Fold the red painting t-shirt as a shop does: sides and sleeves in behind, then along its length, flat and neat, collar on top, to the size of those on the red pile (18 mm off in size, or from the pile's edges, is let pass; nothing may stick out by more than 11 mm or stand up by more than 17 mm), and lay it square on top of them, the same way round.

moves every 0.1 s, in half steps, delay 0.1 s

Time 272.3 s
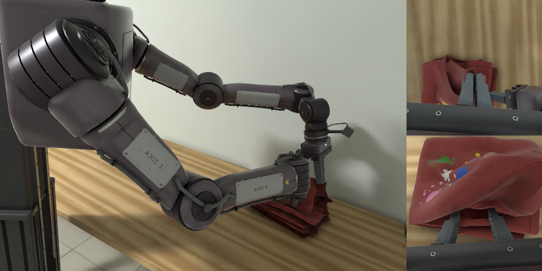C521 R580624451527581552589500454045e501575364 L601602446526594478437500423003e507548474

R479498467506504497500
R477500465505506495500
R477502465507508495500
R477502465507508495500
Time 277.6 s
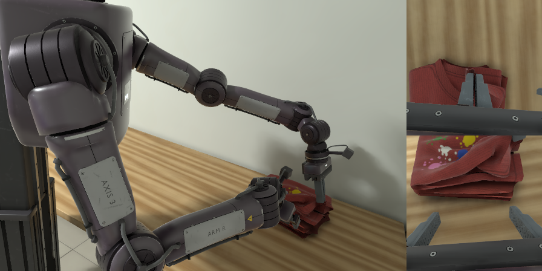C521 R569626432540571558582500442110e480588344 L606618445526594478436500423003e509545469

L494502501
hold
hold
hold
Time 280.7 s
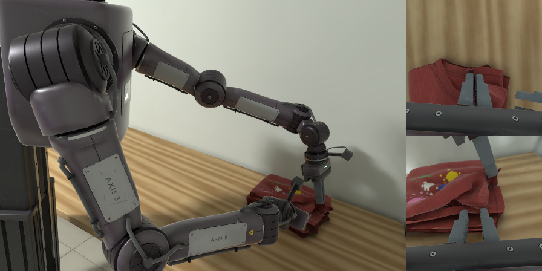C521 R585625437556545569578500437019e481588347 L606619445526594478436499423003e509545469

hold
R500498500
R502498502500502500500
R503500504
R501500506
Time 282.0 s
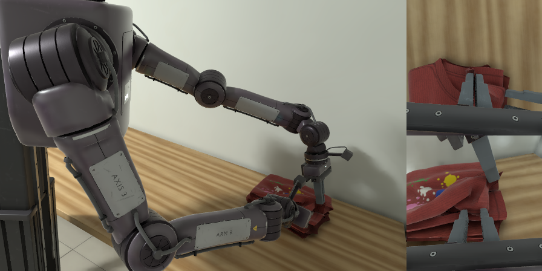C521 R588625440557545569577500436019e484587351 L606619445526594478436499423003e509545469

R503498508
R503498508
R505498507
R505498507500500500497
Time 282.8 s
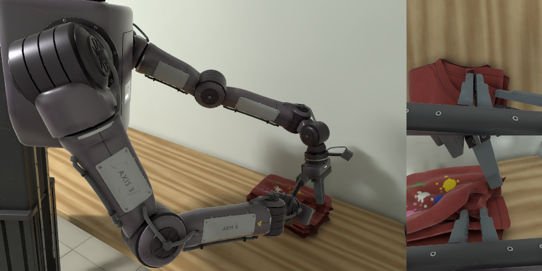C521 R591625444557545569577500436015e487585355 L606619445526594478436499423003e509545469

R503498506
R503498504
R503498504
hold
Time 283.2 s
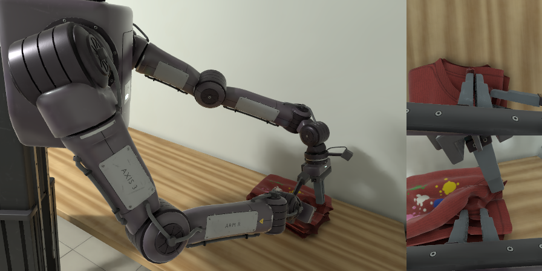C521 R592625445557545569577500436018e489584356 L606619445526594478436499423003e509545469

hold
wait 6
L494494499
L492492499500498498500
L492488501
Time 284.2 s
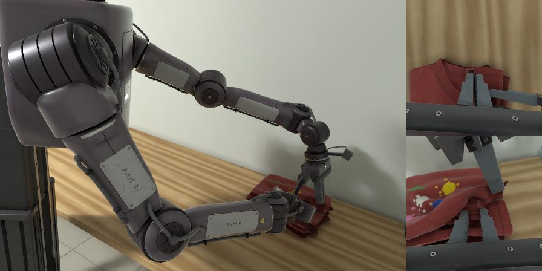C521 R593625446557545569577500436018e489584356 L606619445526594478437499423003e509545469

L490486501
L492480499
L490480499
L492480499
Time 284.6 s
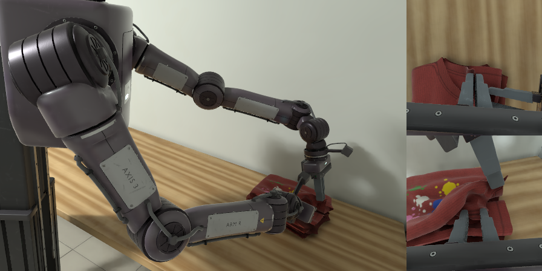C521 R593625446557545569577500436018e489584356 L605616445527594478437500422003e508547471

L492482499
L492482499
L490482499
L490482499
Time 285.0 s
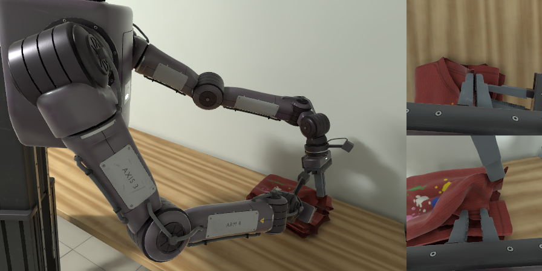C521 R593625446557545569577500436018e489584356 L604612445527594478437500422003e508548472

L490482497
L489484495
L492486497
L493488497
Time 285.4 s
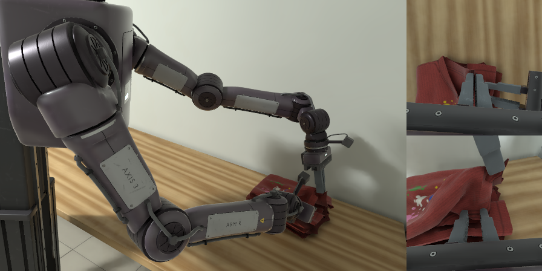C521 R593625446557545569577500436018e489584356 L603609445527594478437500422003e507549473

L493490497
L493492497
hold
hold
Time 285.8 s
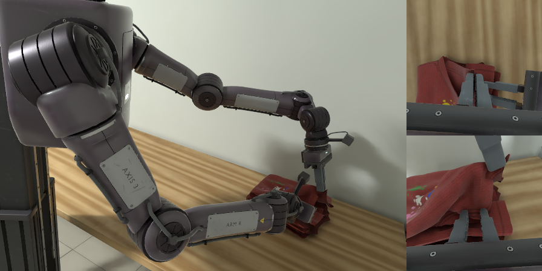C521 R593625446557545569577500436018e489584356 L603608445527594478437500422003e507549473

hold
hold
L496498499
L498498498
hold
L496498499
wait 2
L493500497502502500500
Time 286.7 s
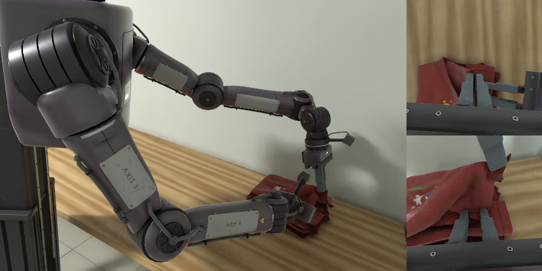C521 R593625446557545569577500436018e489584356 L603608445527594478437500422003e507548473

R496498501500498500500 L491500495
L491500495
L493502495
L493502493
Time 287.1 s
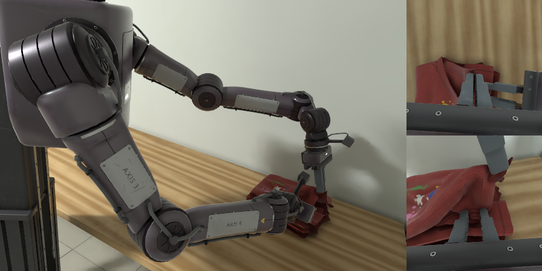C521 R592625446556545569578500437018e489584356 L603608444527594479436500423003e507549472

L490502489
L490502489
L490504489
R498498498 L490504489
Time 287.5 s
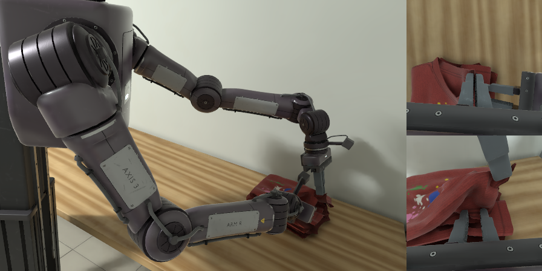C521 R592625446556545569578500437018e489584356 L601610442527594479436500423003e506551472

L493504491
R495498495 L493504491
R491498491 L493506491
R488498486 L495504493
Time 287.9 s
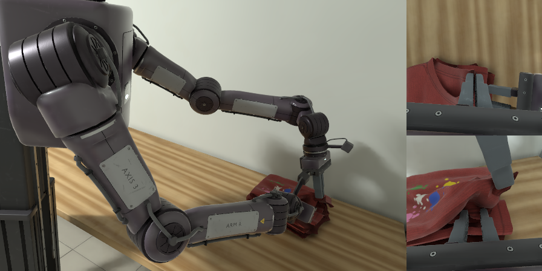C521 R592625445556545569578500437018e489584356 L601611440527594479436500423003e506552471

R486498484 L495504495
R484498484 L495506495
R483498482 L495508495
R483500480 L495508495
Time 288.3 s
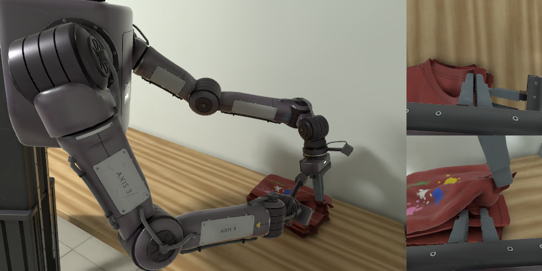C521 R589625442556545569578500437018e486586353 L601613439527594479436500423003e506552471

R481498478 L495508495
R479498477 L495506497
R479498477 L495506497
R479498481 L495506497
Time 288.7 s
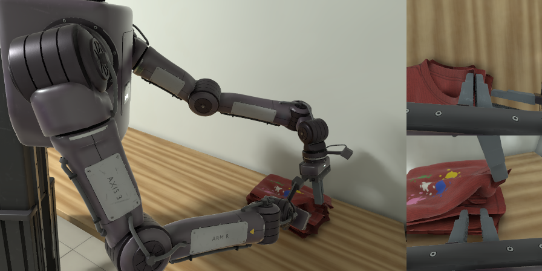C521 R585625437556545569578500437018e482588348 L601615438527594479436500423003e506553470

R481498480500500500510 L496506499
R481500482 L498506498
R484498484500500500530 L498504498
R484498484 L496504499
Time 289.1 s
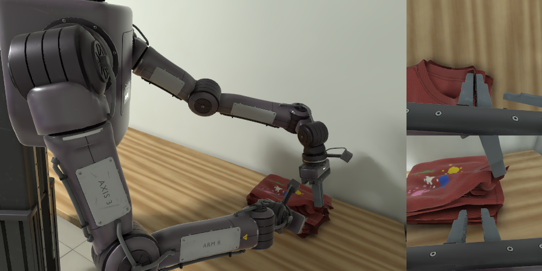C521 R581625433556546569578500437029e478589344 L601617437526594479436500423003e506553470

R484498484498500500535 L496504499
R484500488498500502500 L496504499
R486498490498500502530 L496502499
R487498492498500502500 L496504499
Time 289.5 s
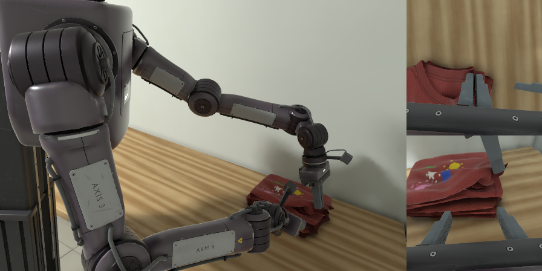C521 R578625430556547569578500437078e475590341 L601618437527594479436500423003e506553469

R489500491496500503525
R491498493 L496500501
R493498497498500500500
R496498499498500500500
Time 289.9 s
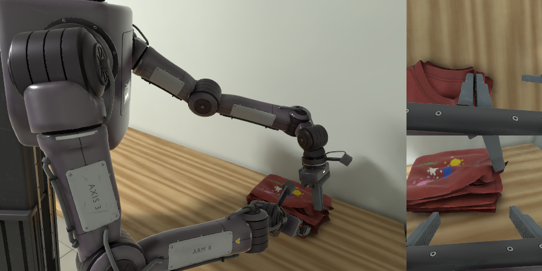C521 R576625428555549568578500437110e473590340 L601619437526594479436500423003e506553469

hold
hold
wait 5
L496500501
L496502501500498500500
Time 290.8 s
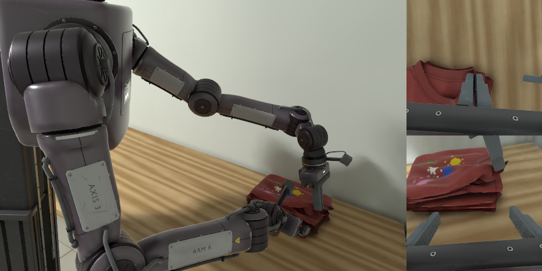C521 R576625428555550567578500437110e473590339 L601619437527594479436500423003e506553469

L498504498
L497506496
L497506496
L497508496
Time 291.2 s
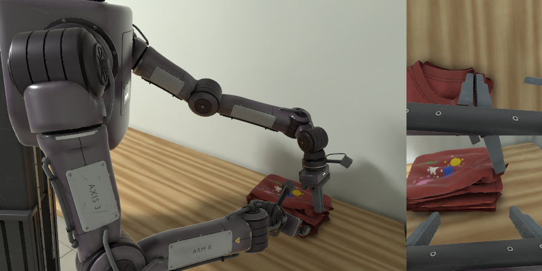C521 R576625428555550567578500437110e473590339 L601621436526594479437500422003e506552468

L495508497
L495508497
L496508499
L496506499
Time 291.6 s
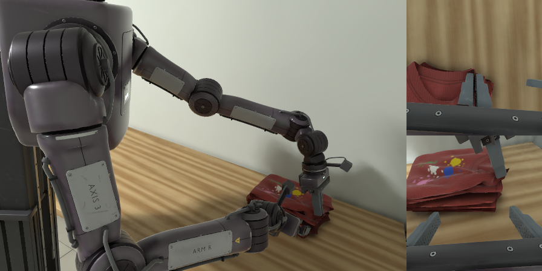C521 R576625428555550567578500437110e473590339 L602623435527594479437500422003e506552467

L496508499
L496508501
L496504501
L496502501
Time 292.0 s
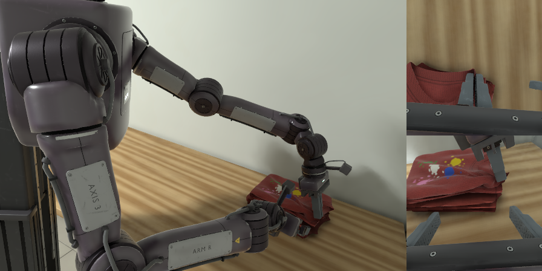C521 R576625428555550567578500437110e473590339 L602626435527594479437500422003e507551466

hold
hold
hold
L492498499498500500510
L492498497
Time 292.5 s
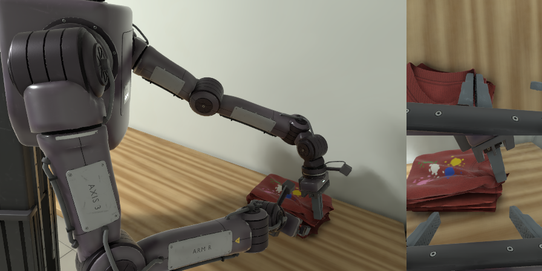C521 R576625428555550567578500437110e473590339 L602626435527594479437500422003e507551466

hold
L494498499
hold
L492496499500502500506
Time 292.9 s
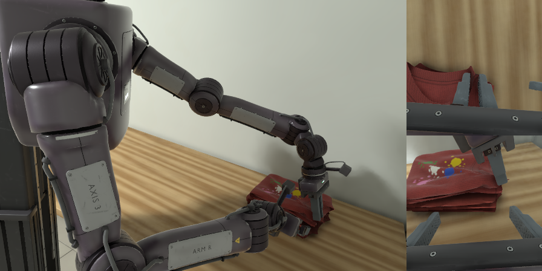C521 R576625428555550567578500437110e473590339 L602626435526594478437500422013e507551466

L492496499
L492496499500500500505
L492496497
L492498497500500500504
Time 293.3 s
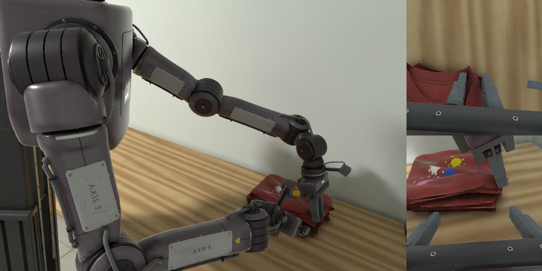C521 R576625428555550567578500437110e473590339 L601626434526594478436499423024e506552466

L492498497
L492498497
L492496497
L492496499500500498504
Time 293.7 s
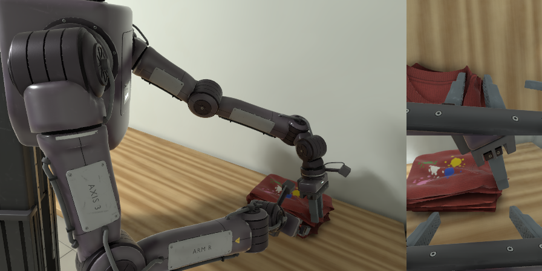C521 R576625428555550567578500437110e473590339 L601626434526594478436499423028e506552466

hold
L494498501
hold
L494496499
L494492499
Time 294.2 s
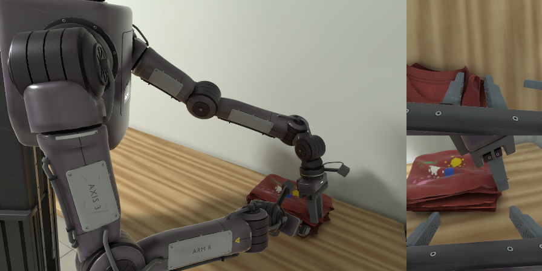C521 R576625428555550567578500437110e473590339 L600626433527594478436500423032e505554467

L494488501
L492480503
L492476503
L492474503
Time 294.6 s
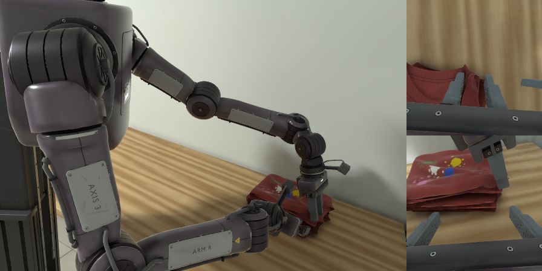C521 R576625428555550567578500437110e473590339 L600624433527594478436500423032e505555468

L491474505
L491476505
L493478505
L493478505
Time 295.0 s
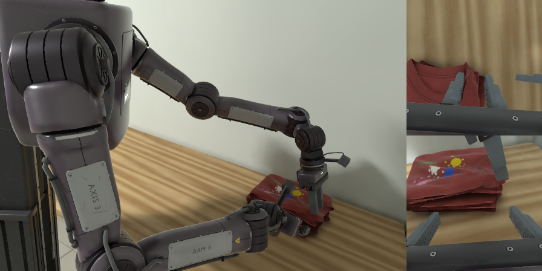C521 R576625428555550567578500437110e473590339 L599619434527594478436500423032e504555470

L493478505
L492486503
hold
hold
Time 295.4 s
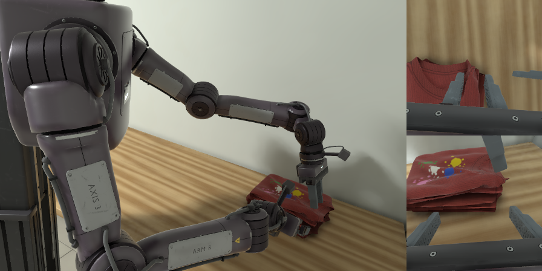C521 R576625428555550567578500437110e473590339 L598615435527594478436500423032e504555471

hold
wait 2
R498496502498500502495 L498490502500498500503
R500494502498500502489 L499482504500498502508
R503492504498498500500 L499480506
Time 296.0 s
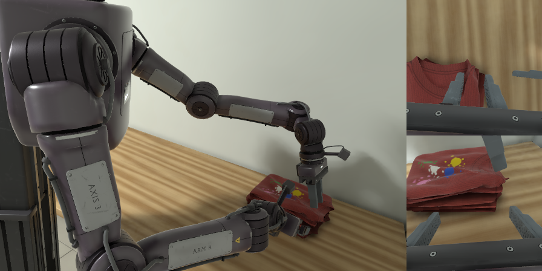C521 R576625428554550567578500437110e474590340 L598614436527594478437500423032e504555471

R505492503498498502478 L495480509500500500513
R507490503496498503500 L494476513
R508486503494498503483 L494476515500500500511
R509484505495496505500 L494474517
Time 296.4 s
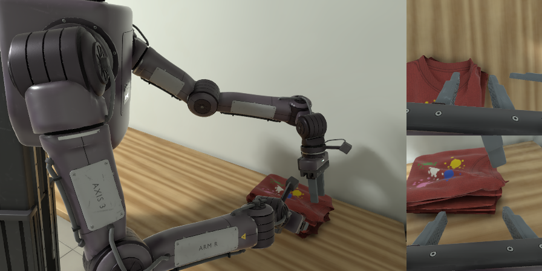C521 R578623429553552567578500438088e476589340 L598610437526594478437500422045e505553472

R511486505495496505487 L493474519500500500509
R513486506493496505500 L491472521
R513486506493496505489 L491472523500500500510
R513486508493496505500 L491472525
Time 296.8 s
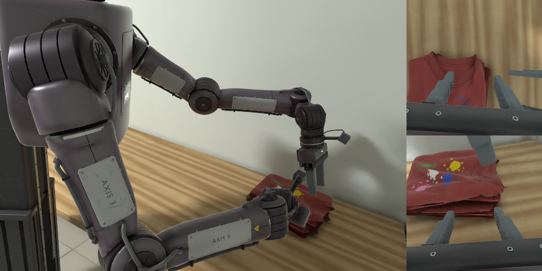C521 R581621430549558565580500440062e482587342 L597605442526594478437500422063e505552474

R513488508493496505493 L489472526500500500509
R513490508493496505500 L489474524e503492504
R511492509493496505496 L491476521500500500508
R514496512493498505500 L491478520
